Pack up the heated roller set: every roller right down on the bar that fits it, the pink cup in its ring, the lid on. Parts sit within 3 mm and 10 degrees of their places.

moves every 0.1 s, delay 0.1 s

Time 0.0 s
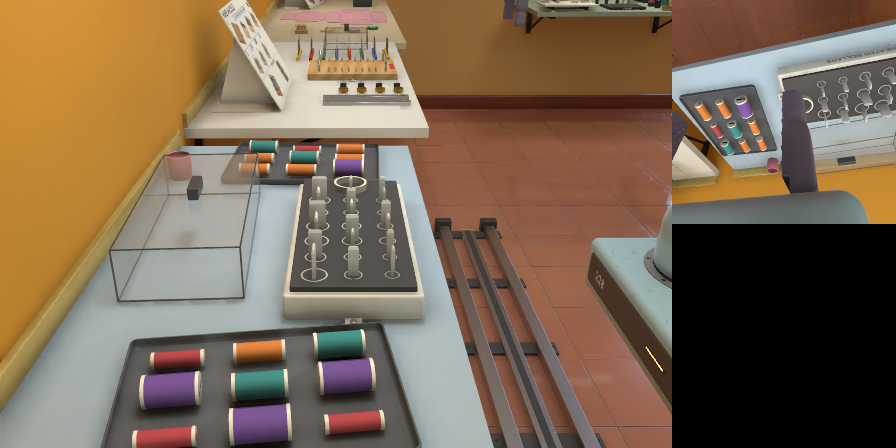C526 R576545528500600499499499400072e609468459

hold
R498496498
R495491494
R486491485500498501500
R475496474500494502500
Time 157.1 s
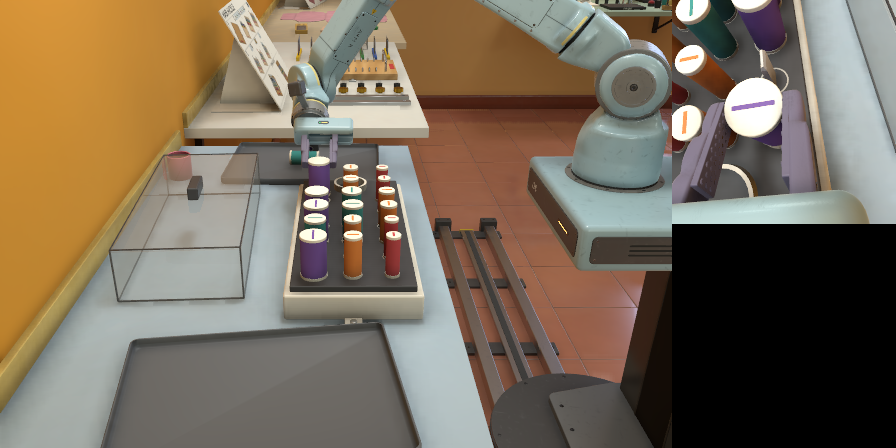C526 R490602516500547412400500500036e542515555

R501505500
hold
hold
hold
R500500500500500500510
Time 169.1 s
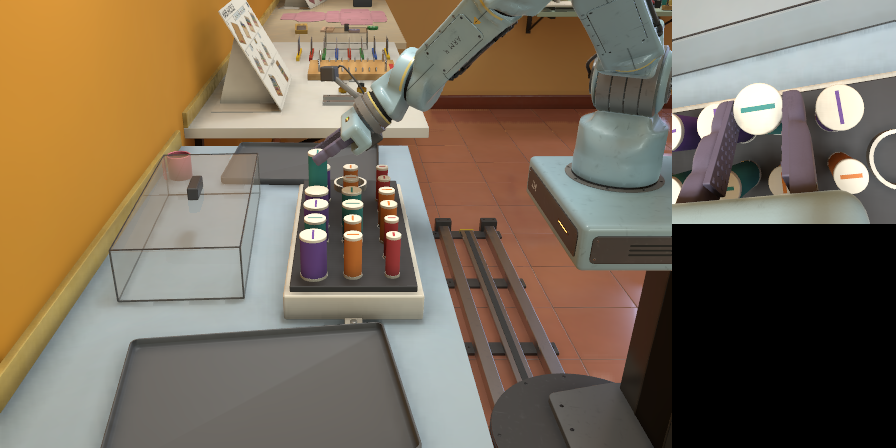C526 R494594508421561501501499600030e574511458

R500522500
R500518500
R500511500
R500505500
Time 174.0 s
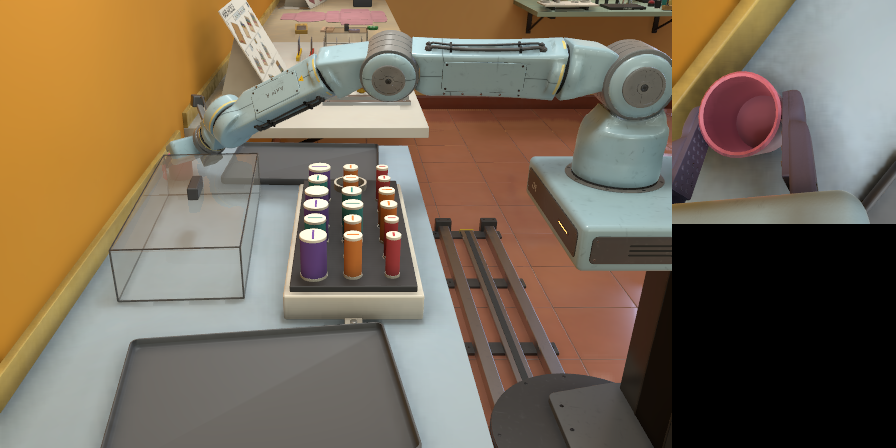C526 R421622584443558558571499570049e524563537

R500491500
R502481499500499500495
R507471496500496500500
R512464493500494500500
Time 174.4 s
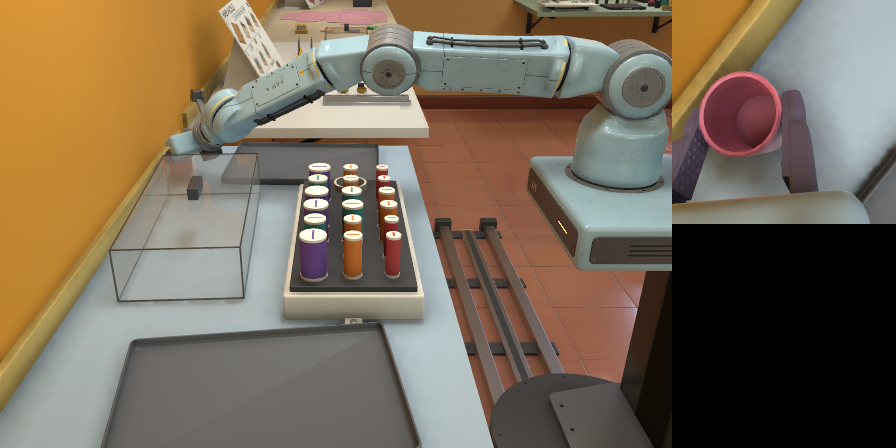C526 R421618584442558558571499571049e524558536

R517464490500490500500
R521470488500486500500
R525476487500484500500
R527482485499483499500e511472464
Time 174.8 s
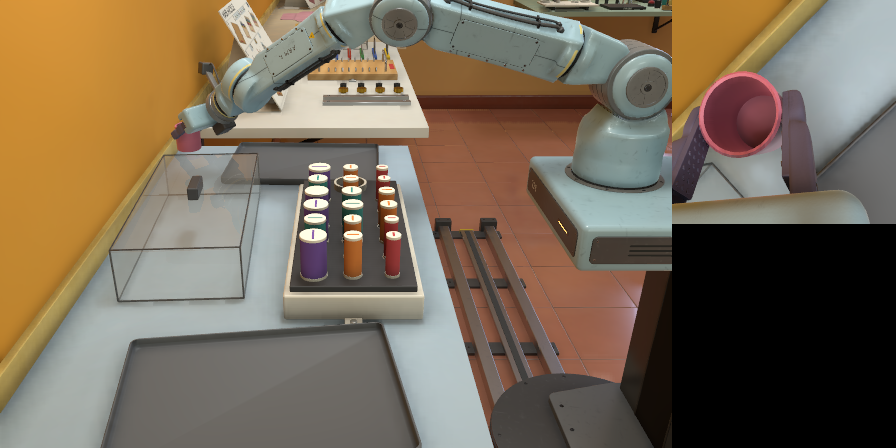C526 R429603580434557548559500581049e529535528

R527485484499482499500e511478470
R530486483500480500500e512476480
R533487480500478500500
R536489478500477500500
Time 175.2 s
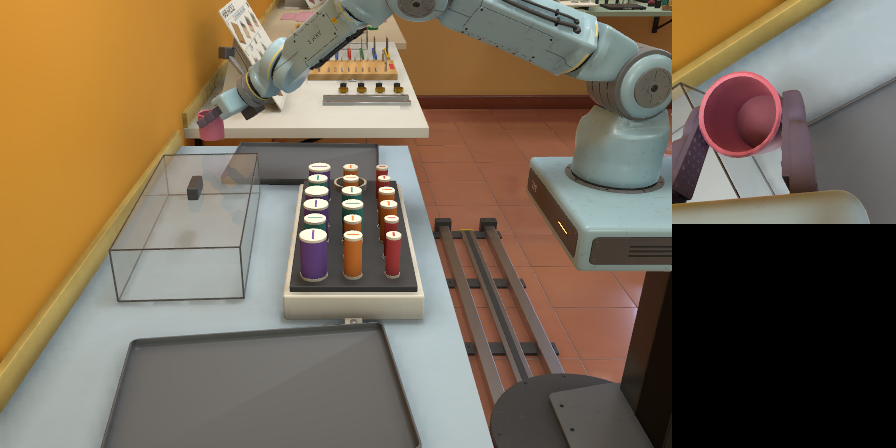C526 R442596573424558528534500594049e534524514

R537493477500476500500
R537496476500476500500
R538498474500476500500
R538500474500475500500
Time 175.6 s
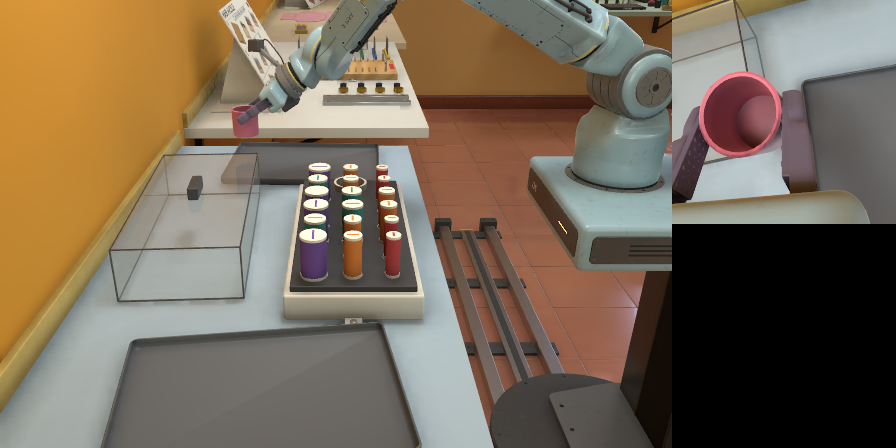C526 R458592563418558500500500600049e540512514

R539501473500474499500
R539503473500475499500
R539505472500475500500
R540508472500475500500
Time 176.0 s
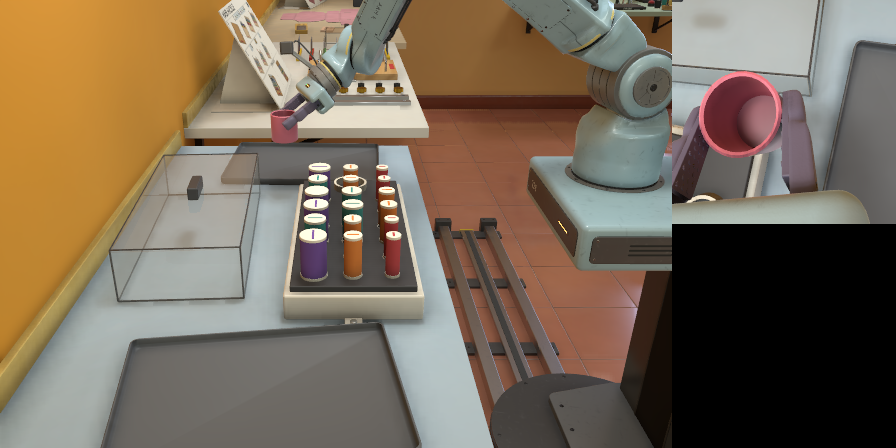C526 R476591552424558470464500593049e546503520

R541511472500476500500
R542516472500480500500
R540521474500486500500
R529524482500492499500
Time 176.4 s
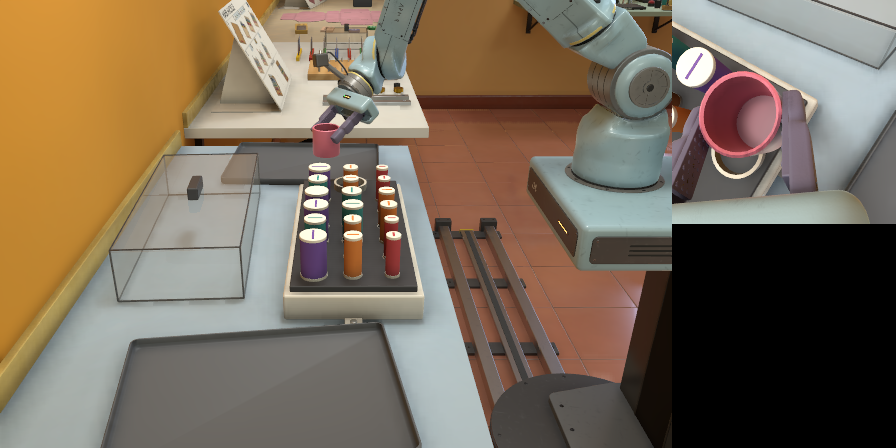C526 R494596540438557447435500576049e549499527

R513523491
R503515497
R501506500
hold
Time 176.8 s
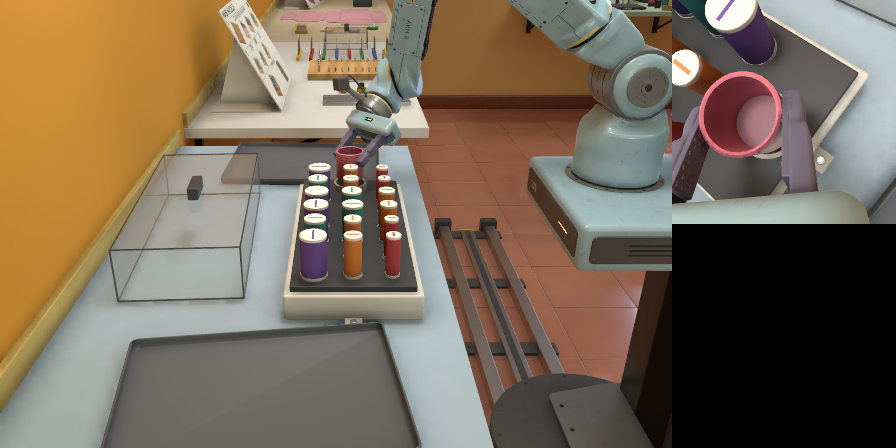C526 R502604535442558443430501572049e546503529

hold
hold
R500501500500500501500
R500503500
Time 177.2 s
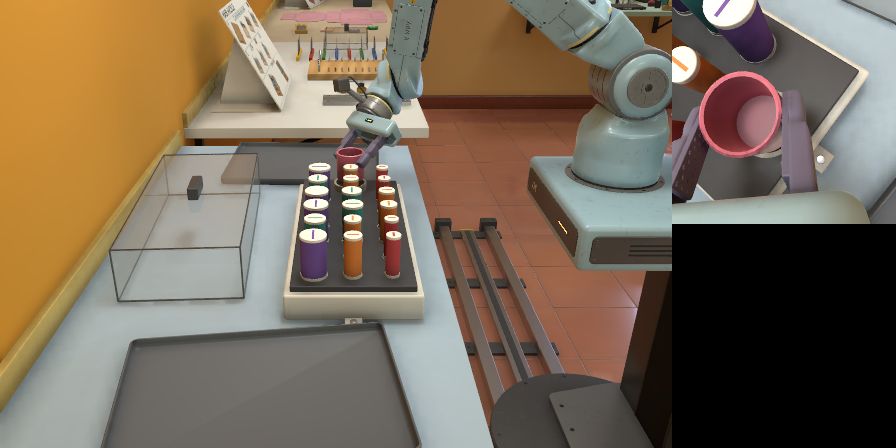C526 R503604535442558443430501571049e546503529

R500505500
R500505499
R500505500
R500505500
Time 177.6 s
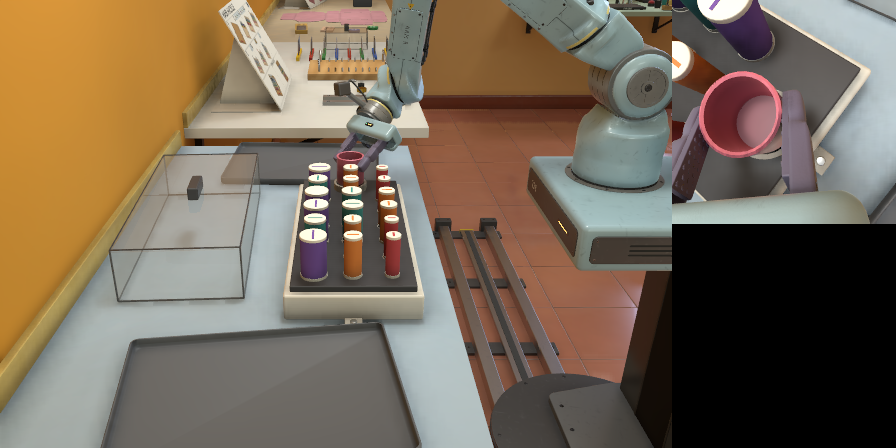C526 R503606535441557443430500572049e545504529

R500505500
R500505500
R500504500
R500504500
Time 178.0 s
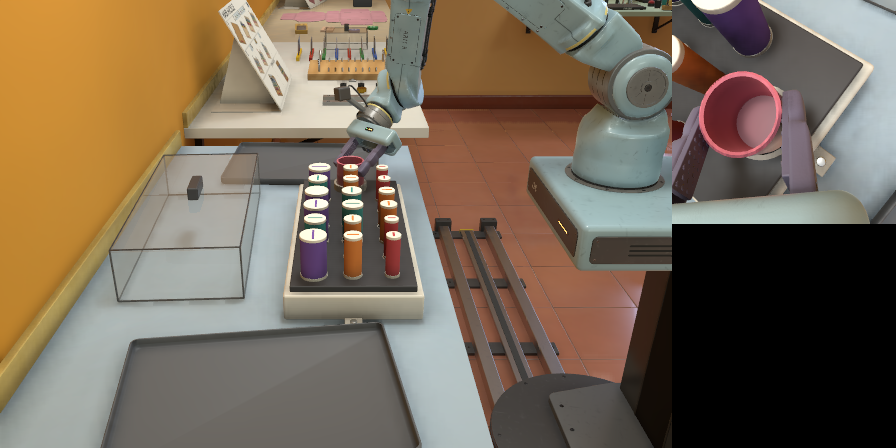C526 R503608535441557443430500572049e544506530

R500503500
hold
hold
R500501500500500500510
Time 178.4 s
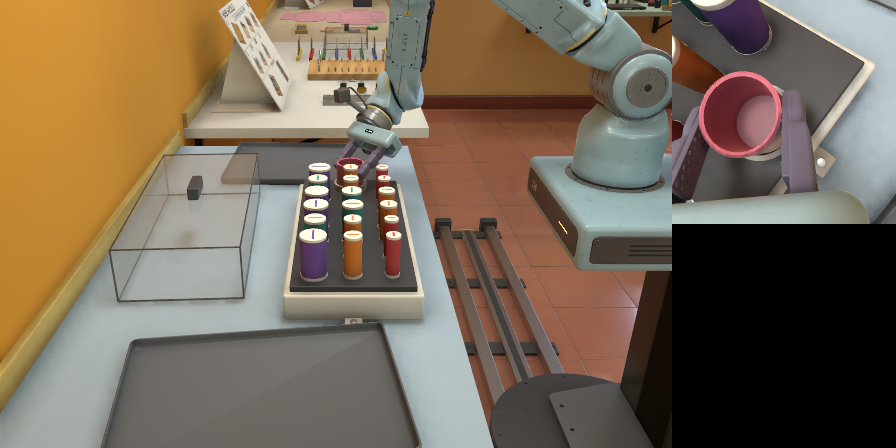C526 R503609535441557442430500572049e543507530

R500501500500500500506
hold
hold
R500497500
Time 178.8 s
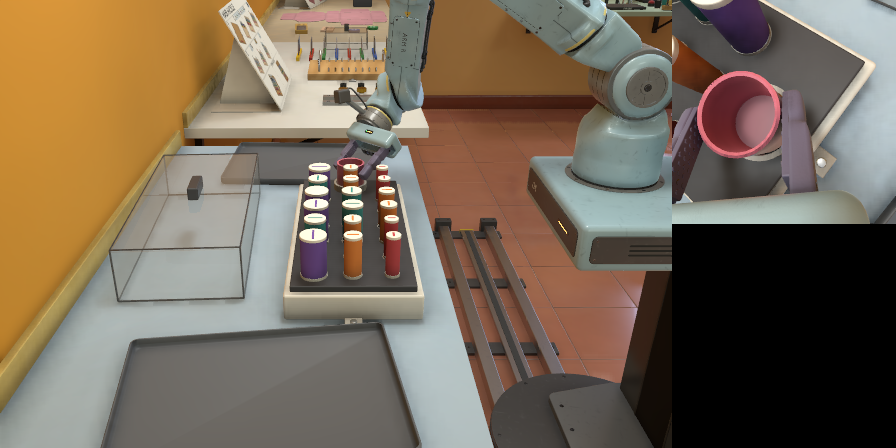C526 R503609535441557442430501572055e543507530

R499489501
R497477500501501500500e513483490
R493462498502503499500e523472481
R485455494503507496517
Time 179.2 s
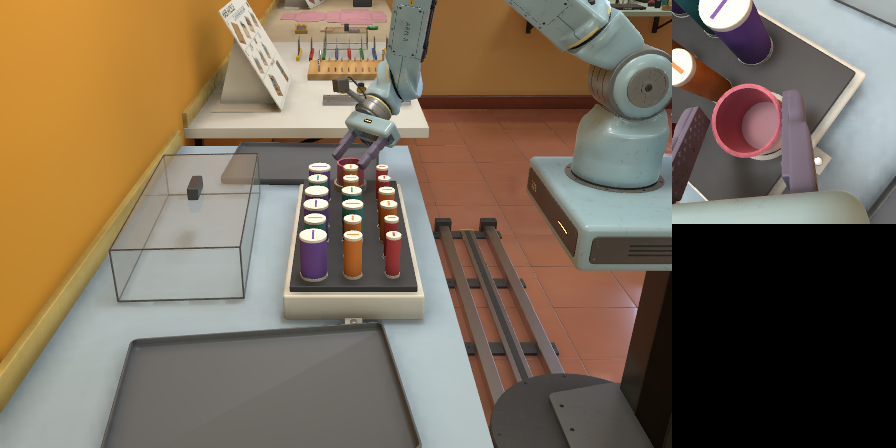C526 R502602535441558444431500572055e546503528

R474458491504512494500
R463468488506516492500
R457480485506517491500
R455489484506517491500
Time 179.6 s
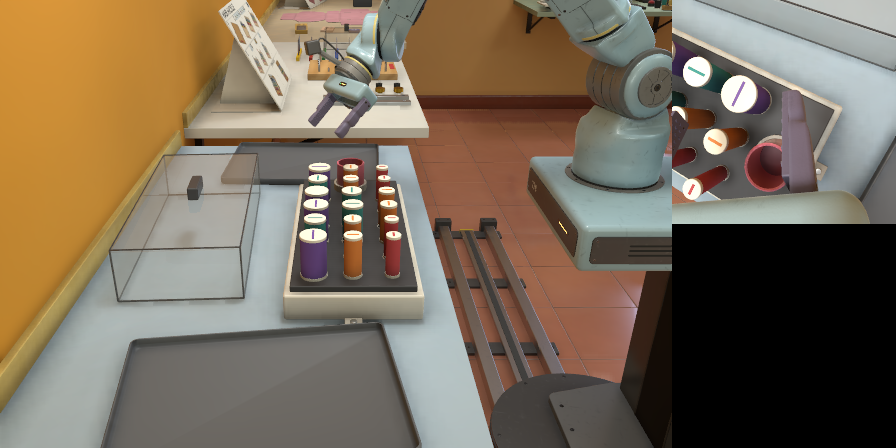C526 R489586530438567459445501584072e558492514

R455497484505516490500
R457503484504516491500e488523466
R460507486503515491500e485528468
R461510485503514491500
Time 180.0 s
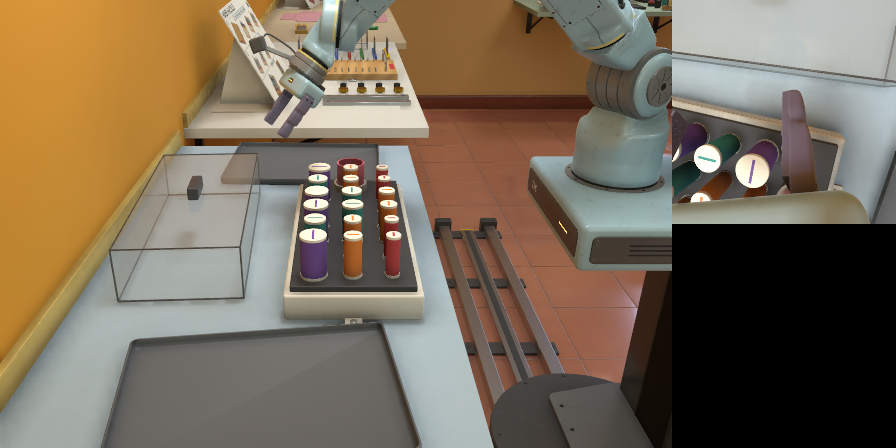C526 R470585524441578479467501595072e556497499

R462512486503514491500
R462515485502514491500
R460518484501512492500
R461520485501510494500
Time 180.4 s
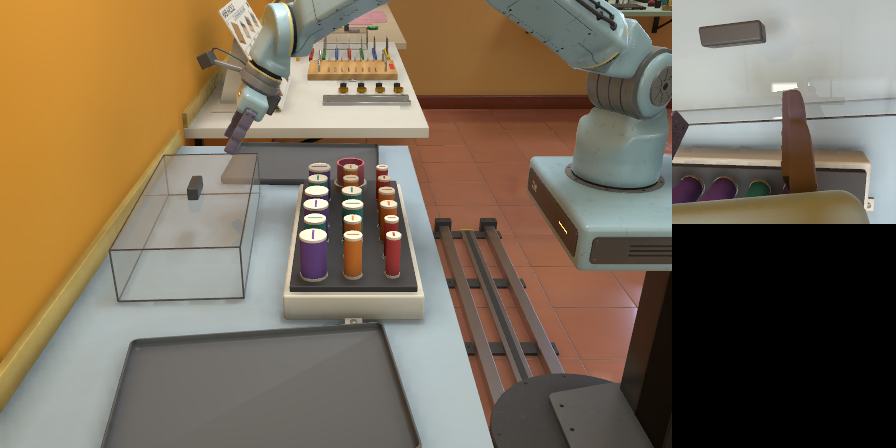C526 R454590517450586493488501599072e548513487

R471519489501506496500
R483516493
R492510498
hold
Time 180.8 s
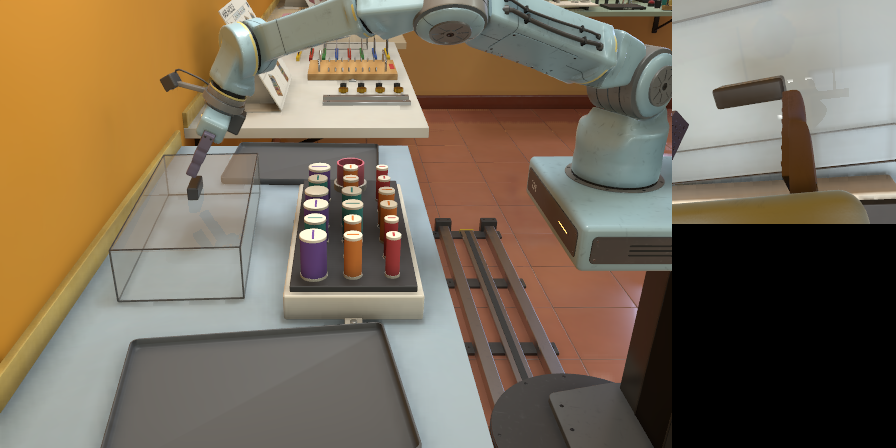C526 R443597513454589498495500600072e540530485

hold
hold
R500507500
R499514500
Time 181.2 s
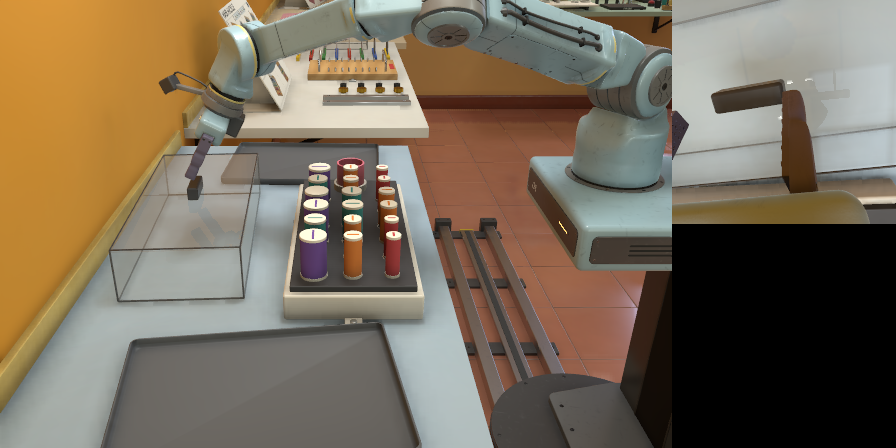C526 R442597513454589498495500600072e540531486

R499518500500501500500
R499519500
R499515499
R499510500
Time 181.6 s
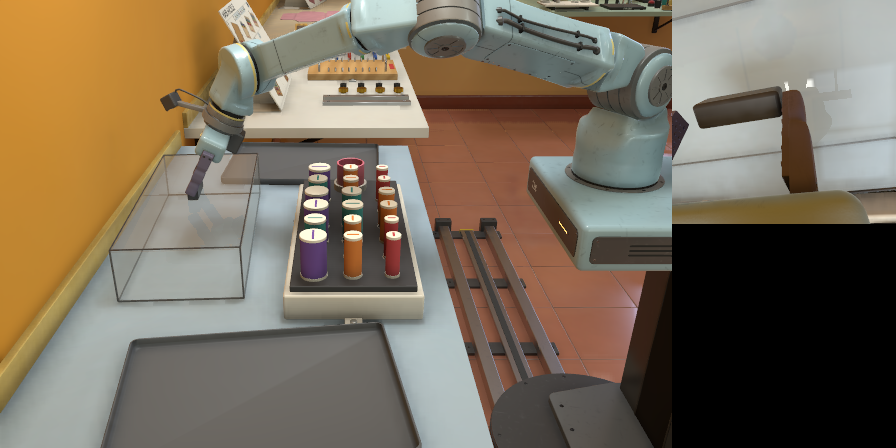C526 R442605513454589498496500600072e538534486

R500505499
hold
hold
R500500499499500500480
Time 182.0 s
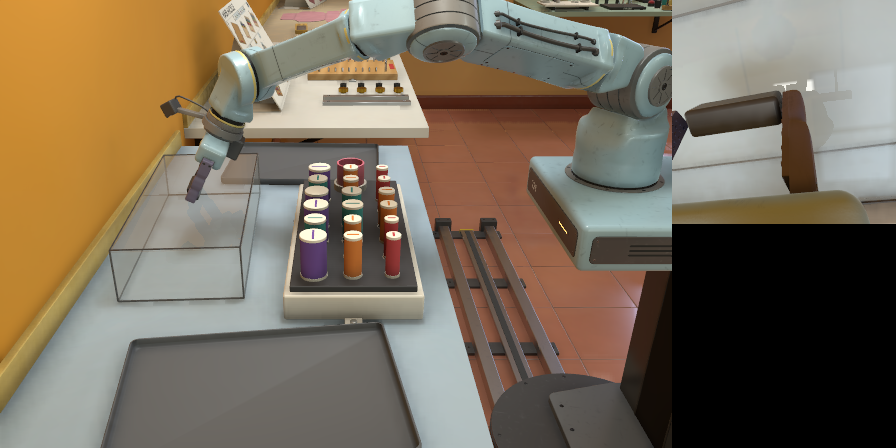C526 R442607512454589498496500600072e538536485

hold
hold
hold
hold
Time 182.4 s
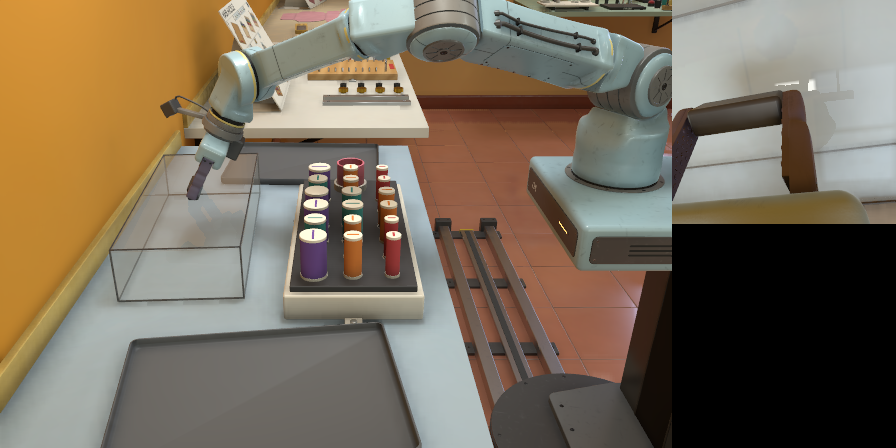C526 R442607512454589497496501600060e538536486

hold
hold
R500496500500500500490
R500490500
R501481500
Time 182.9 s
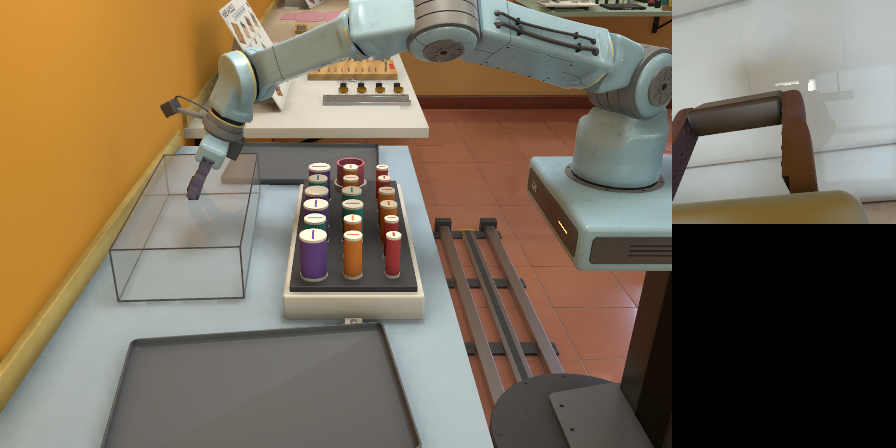C526 R442607512454589498496501600059e538536486

R503473500e506487497
R508463499
R514458497500501500500
R522457496
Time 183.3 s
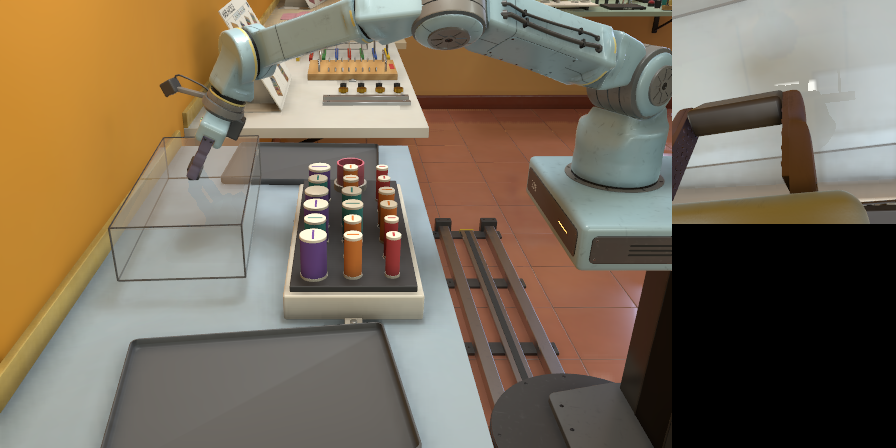C526 R443596512454589497496501600059e540530484

R528461494500501500500
R535464493500502500500
R539470492
R543475491499502500500
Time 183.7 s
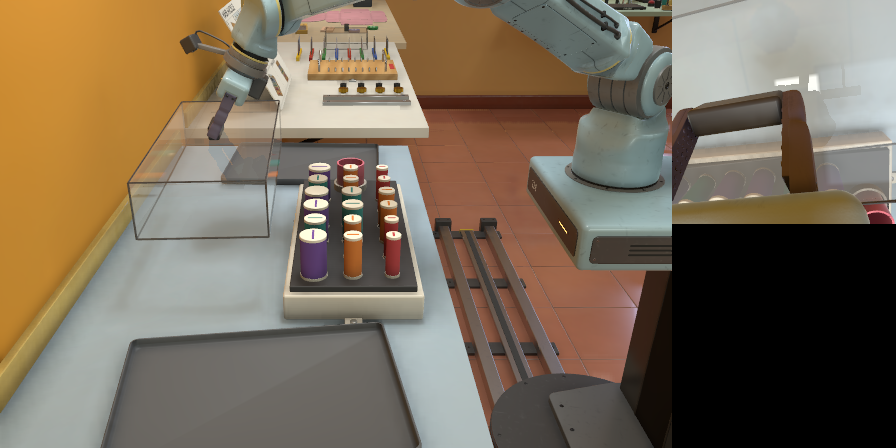C526 R455579510454589499498500600059e552515479

R546480491
R548484491500501500500
R548488491500501500500e542475486
R549493490e542478488
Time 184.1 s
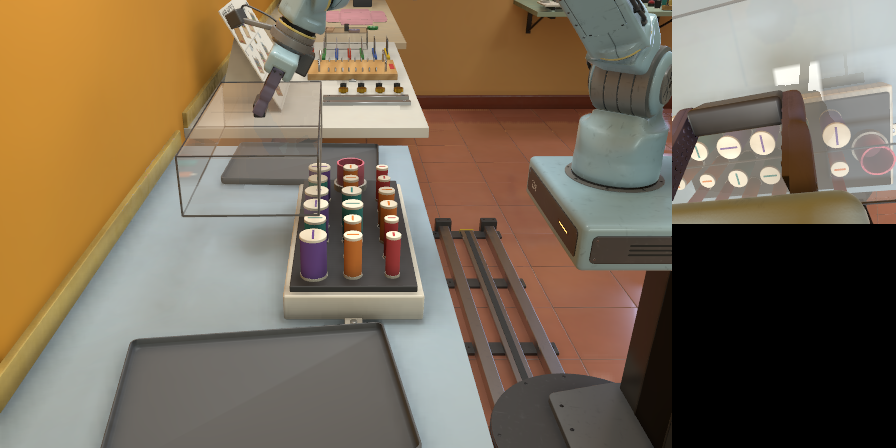C526 R475570506454589499499500600059e569500474

R549497490500501500500e542479492
R548502490e540480495
R544507491
R534512493
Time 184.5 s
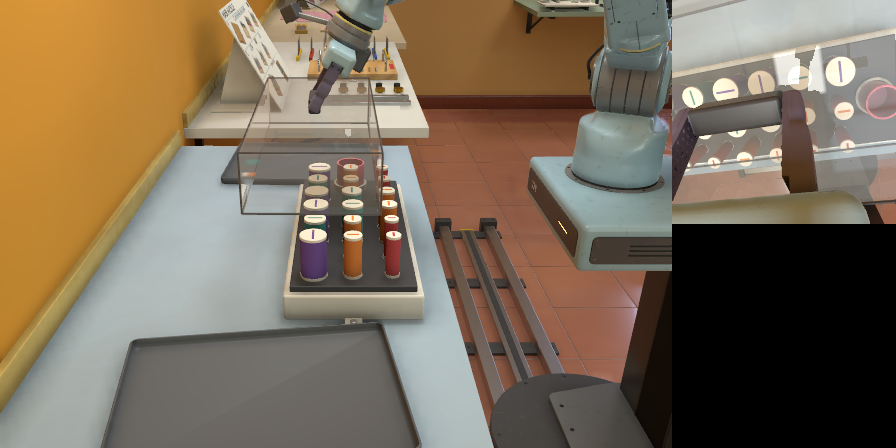C526 R496569502453588500500500600059e587491470

R524514495
R514513497
R507509499
R502505500
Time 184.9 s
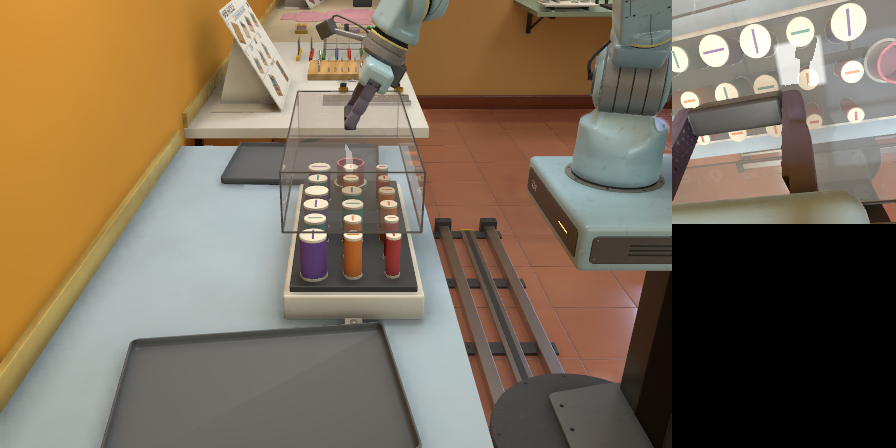C526 R507575500454589500500500600059e594488470

hold
hold
hold
R500501500499500500500
R500504500
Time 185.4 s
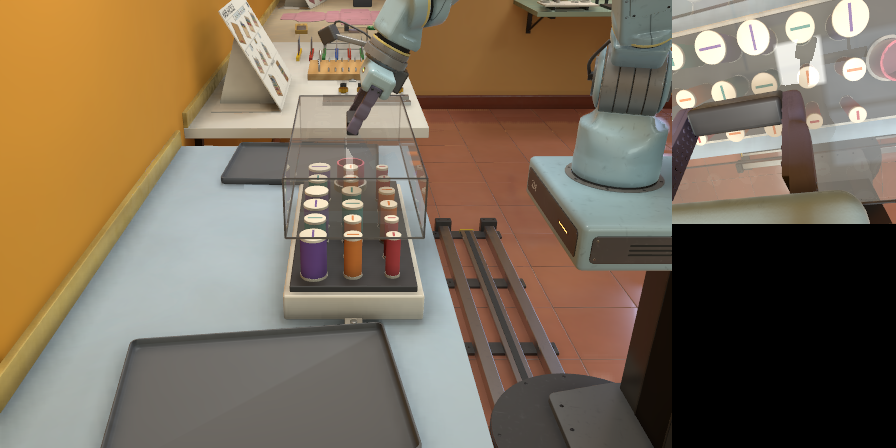C526 R508576500454589500500500600059e594488470

R500509500
R500514499
R501520500499500500500
R501524500
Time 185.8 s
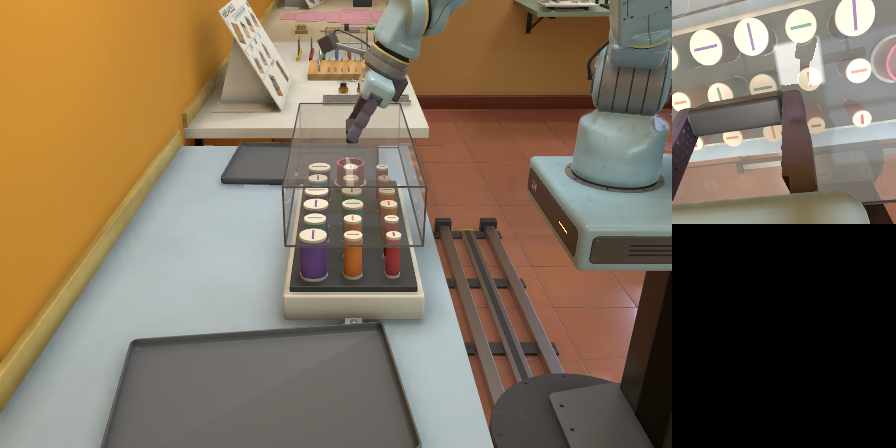C526 R508580500454589500500501600059e591489470

R501524500
R500521500
R501516500
R501511500
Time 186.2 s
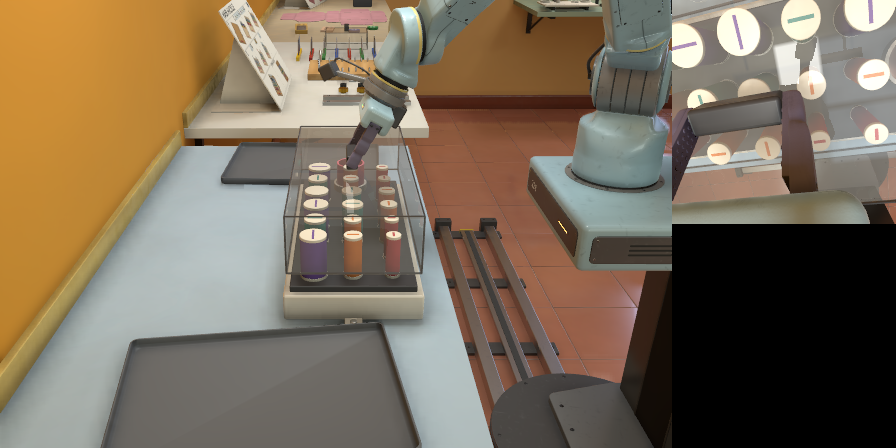C526 R508591500454589499501501600059e585494468

R501508500
R500506500
R500505500
R500504500
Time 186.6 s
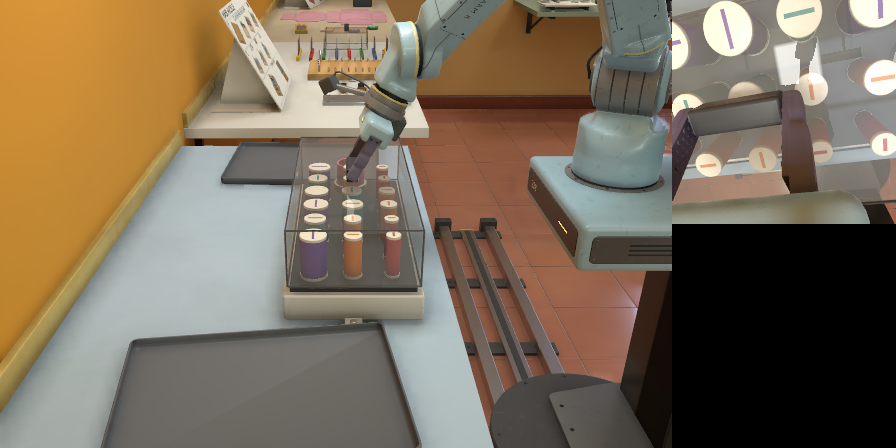C526 R508595500454589499501501600059e583496467

R500503500
R501502500
R501501499
hold
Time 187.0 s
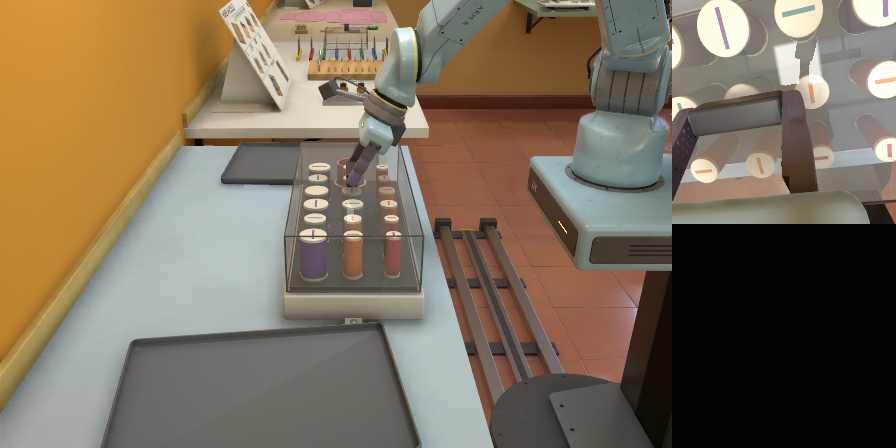C526 R508597500454589499501501600059e582498466

R500500500
hold
hold
R500499500
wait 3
R500500500500500500510
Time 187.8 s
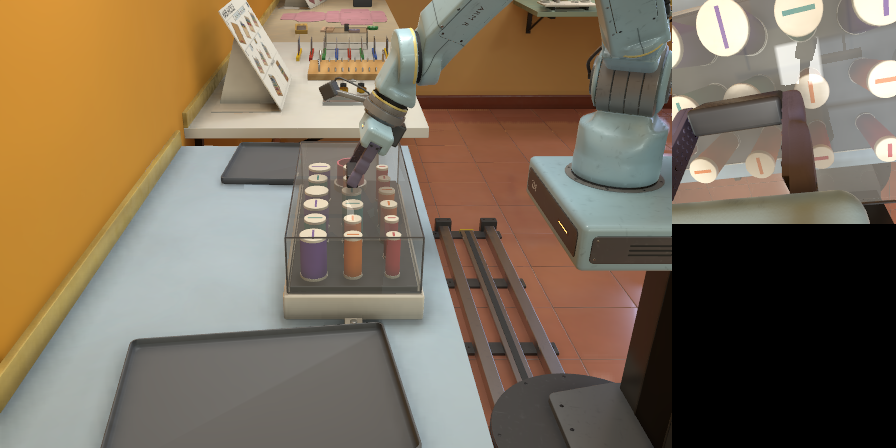C526 R508597500454589499501501600059e582498466

hold
hold
hold
R500498500
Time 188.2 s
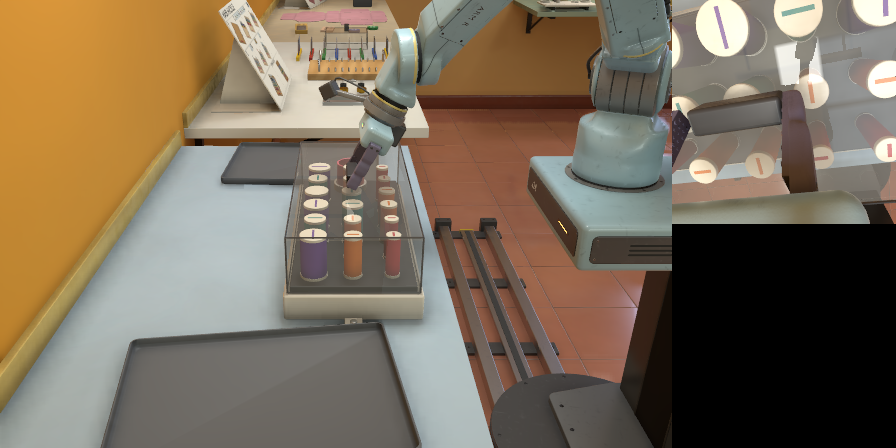C526 R508597500454589500501501600069e582498465

R500492500
R502483501
R506472502
R513464503
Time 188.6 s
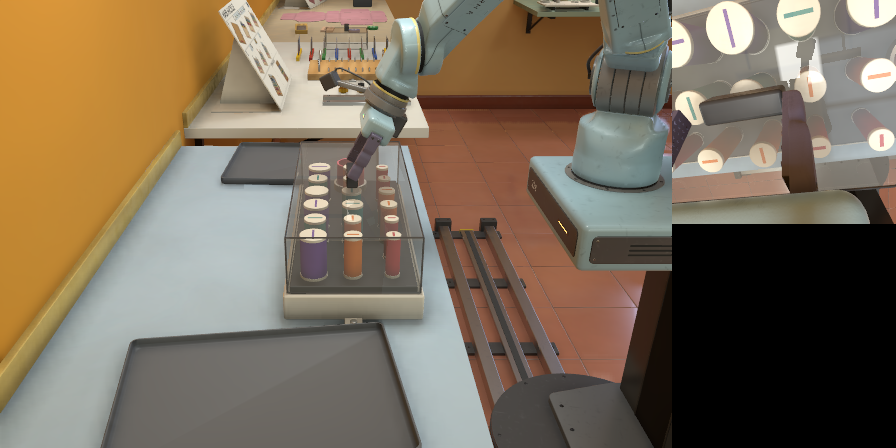C526 R508592500454589499500501600069e584495467

R523463504
R528469505
R527477506
R521487504
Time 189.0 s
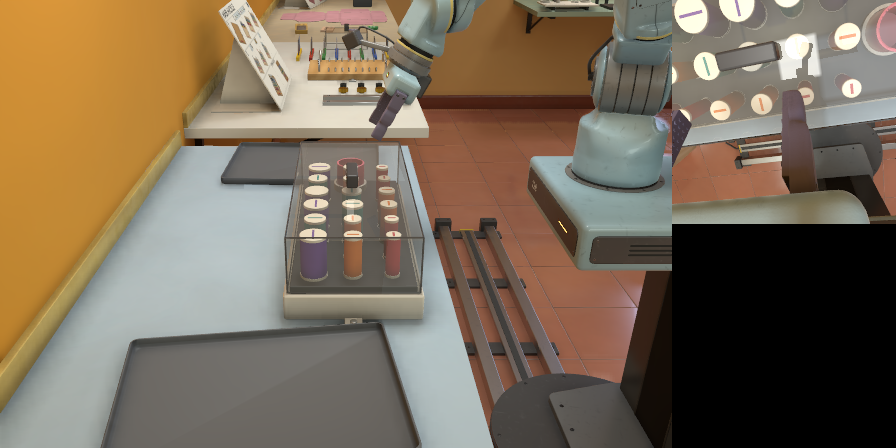C526 R518577502454589499500501600069e598483476

R511495502
hold
hold
hold
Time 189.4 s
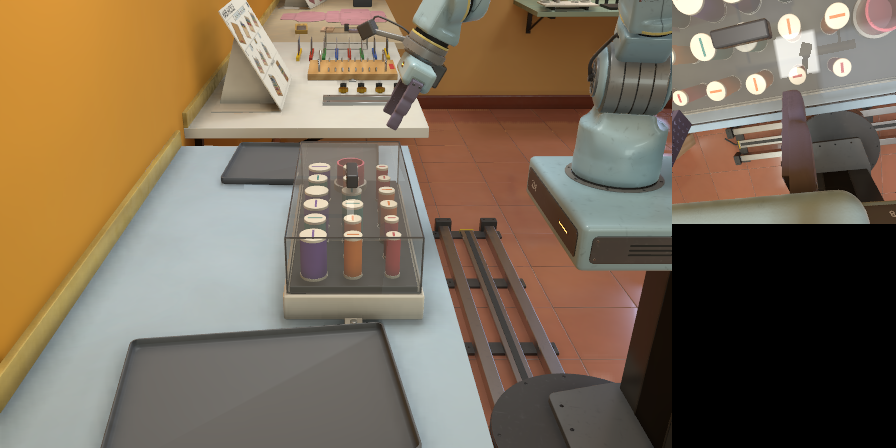C526 R522575503454589499500501600069e605479479

hold
hold
hold
hold
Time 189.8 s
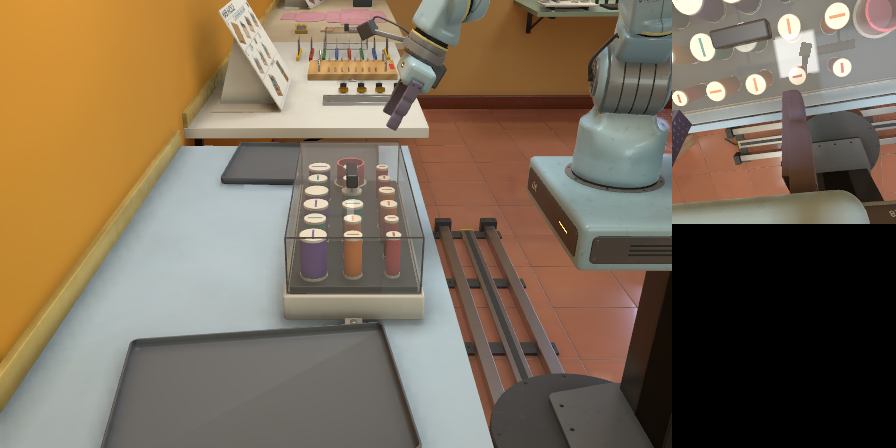C526 R522575503454589499500501600069e605479478

hold
hold
hold
hold
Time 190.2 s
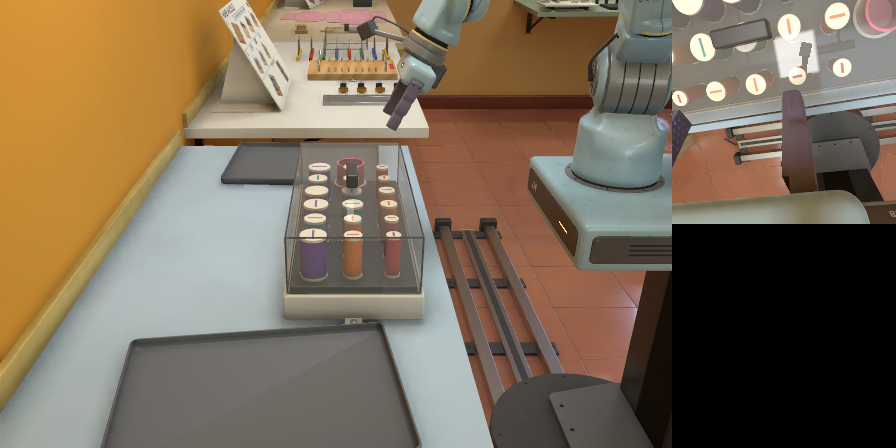C526 R522575503454589499500501600069e605479478

done
